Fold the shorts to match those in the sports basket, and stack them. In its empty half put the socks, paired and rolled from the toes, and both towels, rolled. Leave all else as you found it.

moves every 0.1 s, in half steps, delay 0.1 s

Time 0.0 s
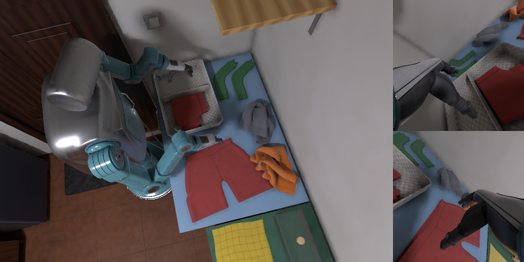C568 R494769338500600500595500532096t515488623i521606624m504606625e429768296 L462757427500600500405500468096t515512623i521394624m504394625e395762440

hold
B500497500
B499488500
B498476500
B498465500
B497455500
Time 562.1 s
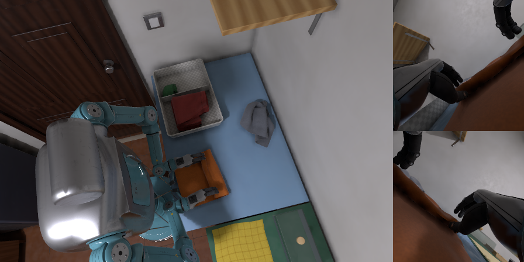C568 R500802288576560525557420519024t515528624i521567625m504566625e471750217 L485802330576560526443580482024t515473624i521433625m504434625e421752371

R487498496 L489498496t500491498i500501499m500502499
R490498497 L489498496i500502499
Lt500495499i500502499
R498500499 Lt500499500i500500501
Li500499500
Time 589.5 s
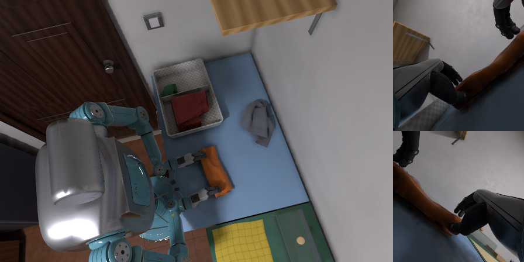C568 R502800288575561525558421519028t515525624i521568625m504568625e464753210 L486800330576560526443580481029t515475624i521430625m504430625e409757372

R489498496 L489498496t500494499i500499500m500499500
R489498496 L489498496t500499500i500501500m500501500
R489498496 L489498496
hold
hold
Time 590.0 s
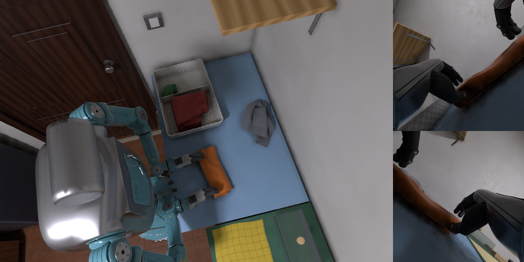C568 R499800288575561525558421519026t515526624i521567625m504568625e463754209 L483800329576560526443580481026t515473624i521432625m504432625e407757372

hold
R502488501498500506500 L500490500498500508500t500504500i500497500m500497500
R502476501496500513500 L502478501495500515500t500509500i500492500m500492500
R505464497493500523500 L504464501492500525500t500514500i500487500m500487500
R506458496490500530500 L504458499490500530500t500517500i500484500m500483500e510480533
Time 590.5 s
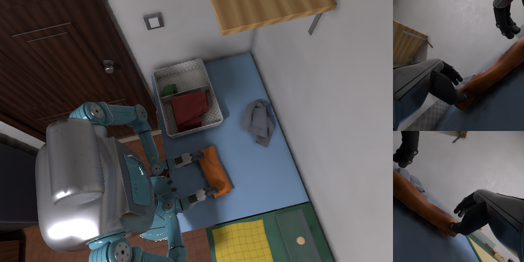C568 R500797287571566523563425521026t515526624i521567625m504568625e464752207 L483797330571566524437575479036t515479624i521427626m504427625e407757374

R507456490491500529500 L507460498490500532500t500518500i500482500m500482500e516480528
R511458487492500525500 L508468496490500532500t500519500i500482500m500482500e517482518
R516462476493500523500 L513472492490500532500t500518499i500482499m500482500
R522464465493500521500e525454460 L516474488490500532500t500515498i500487498m500485500
R528466452493500521500 L522478484490500530500
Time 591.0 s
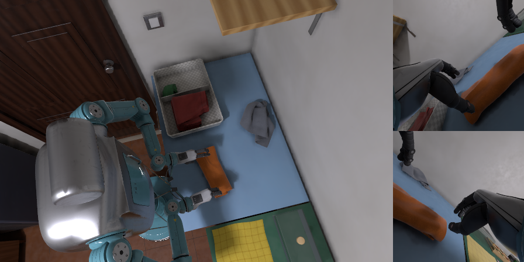C568 R502787283553583517579444526026t515526624i521567625m504568625e470744199 L485789328548586517418551472092t515506624i521399625m504400625e411752380

R535468444493500521500 L524480483490500530500i500497499
R538470434493500521500 L528484479490500532500m500499500
R541474431493500521500 L531486476488500530500i500499500
R537480438494500517500 L528492479490500524500e540488481
R527486454496500511500 L519494485495500517500
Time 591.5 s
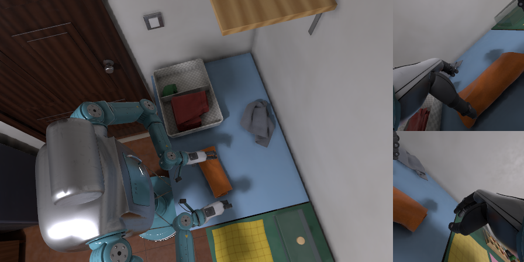C568 R512779266535593512588463529026t515526624i521567625m504568625e473725181 L491785322521598507408522469096t515512623i521394624m504393625e422749375

R514492475498500506500 L511498493497500510500
R505498491
hold
hold
hold
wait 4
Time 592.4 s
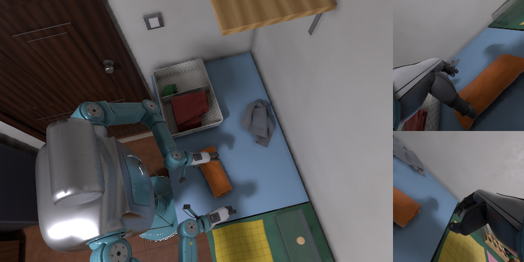C568 R513778262533594511589465530026t515526624i521567625m504568625e472723178 L493785321517598506407518468096t515512623i521394624m504393625e424748374

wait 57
L503500497499500502500
L506502494499500504500
L507504492499498504500
L507504492
L509504492499498504500
L509504492
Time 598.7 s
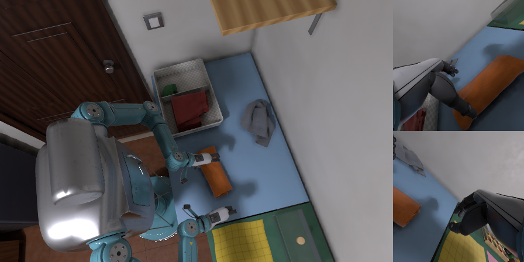C568 R513778262533594511589465530026t515526624i521567625m504568625e472723178 L494785319514599505407515467096t515512623i521394624m504393625e426748371

L508506494499498504500
L506506494499498504500
L509506492499500504500
L509506492499500504500
L507506492499498504500
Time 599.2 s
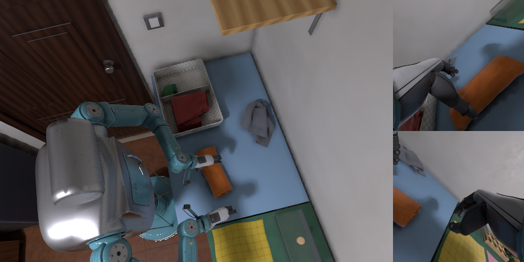C568 R513778262533594511589465530026t515526624i521567625m504568625e472723178 L496787318511599504407512466096t515512623i521394624m504393625e428748369

L506506494499498504500
L508506494497498503500
L508506494497498503500
L507506492499498504500
L506508494499498504500
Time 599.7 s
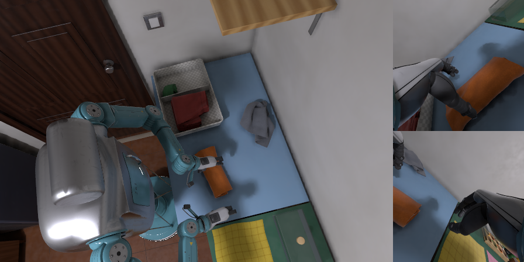C568 R513778262533594511589465530026t515526624i521567625m504568625e472723178 L498789316507600502407508465096t515512623i521394624m504393625e429748366

L506510496499498504500
L503510497499498504500
L504510495498500506500
L504510495498500506500
L506510496499498504500
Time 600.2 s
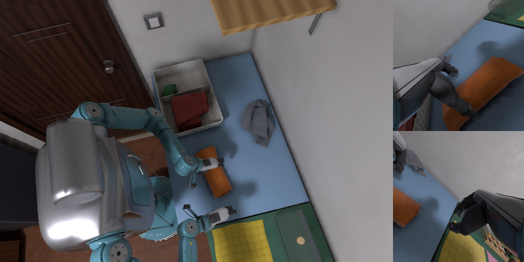C568 R513778262533594511589465530026t515526624i521567625m504568625e472723178 L499791314503600501407503463096t515512623i521394624m504393625e431749363

L505510497499498504500
L503510497499498504500
L501510498
L501512498
L500512500
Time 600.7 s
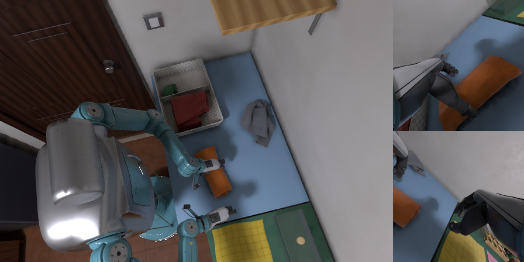C568 R513778262533594511589465530026t515526624i521567625m504568625e472723178 L500794313500600500408500462096t515512623i521394624m504393625e431749362

L500512500
L500512500
L500512500
L501512498
L501512498e502498501
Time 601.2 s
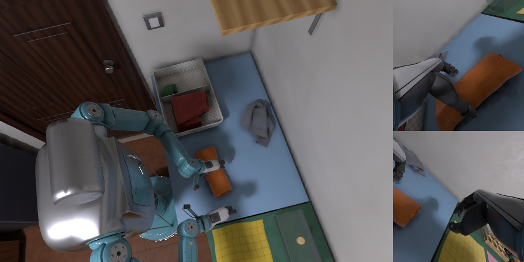C568 R513778262533594511589465530026t515526624i521567625m504568625e472723178 L500797313500600500408500462096t515512623i521394624m504393625e430750361

L500512500
L499512502
L500512500
L500510500
L500510500
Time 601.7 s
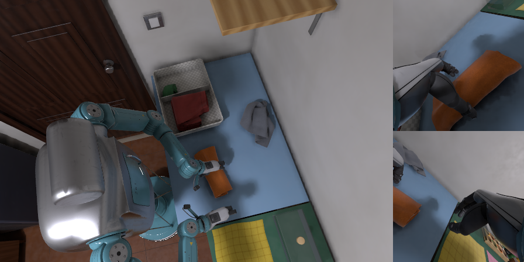C568 R513778262533594511589465530026t515526624i521567625m504568625e472723178 L500800313500600500408500462096t515512623i521394624m504393625e430750361

L500512500
L500512500
L501512498
L501512498
L500512500
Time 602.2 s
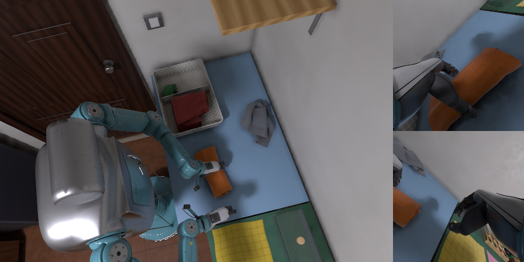C568 R513778262533594511589465530026t515526624i521567625m504568625e472723178 L500803313500600500408500462096t515512623i521394624m504393625e430750360

L500512500
L500512500
L500512500
L500508500
hold
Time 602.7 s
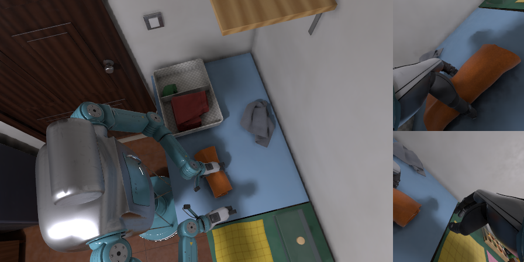C568 R513778262533594511589465530026t515526624i521567625m504568625e472723178 L500806313500600500408500462096t515512623i521394624m504393625e429751359

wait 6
Lt500492502i500507502m500503500
Lt500486502i500513502m500509500
Lt500484501i500515501m500512500
Lt500488500i500511500m500512500
Lt500490500i500509500m500512500
